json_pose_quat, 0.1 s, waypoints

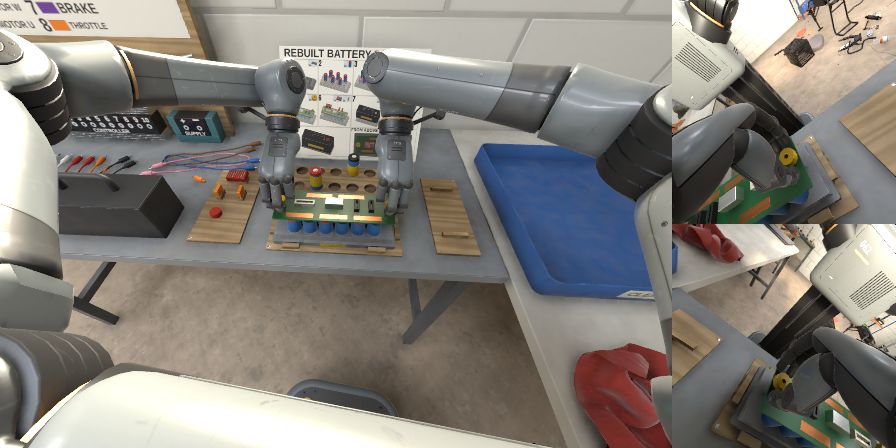R 511 -51 108, -1 2 -100, -100 -9 1, 29, tips 17 24 124, 26 70 125, 6 69 125, -13 41 66. L 485 194 108, -1 0 -100, 100 8 -1, 30, tips 17 -24 124, 26 -70 125, 6 -70 125, -13 -40 67. Base. Head 9 52. Camera 125 11 497, 61 10 -78, 16 -99 0
{"right": {"position": [0.511, -0.051, 0.108], "rotation": [0.003, -0.737, 0.676, 0.010], "gripper": 0.029, "thumb": [0.017, 0.024, 0.124], "index": [0.026, 0.070, 0.125], "middle": [0.006, 0.069, 0.125], "ring": [-0.013, 0.041, 0.066]}, "left": {"position": [0.485, 0.194, 0.108], "rotation": [0.005, -0.677, -0.736, 0.003], "gripper": 0.030, "thumb": [0.017, -0.024, 0.124], "index": [0.026, -0.070, 0.125], "middle": [0.006, -0.070, 0.125], "ring": [-0.013, -0.040, 0.067]}, "base": [0.000, 0.000, 0.000], "head": [0.158, 0.901]}

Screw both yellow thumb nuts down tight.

{"right": {"position": [0.510, -0.049, 0.108], "rotation": [0.000, -0.819, 0.574, 0.000], "gripper": 0.028, "thumb": [0.016, 0.024, 0.124], "index": [0.025, 0.070, 0.125]}, "left": {"position": [0.485, 0.195, 0.108], "rotation": [0.003, -0.579, -0.816, 0.004], "thumb": [0.017, -0.023, 0.124], "index": [0.025, -0.070, 0.125]}, "head": [0.148, 0.898]}
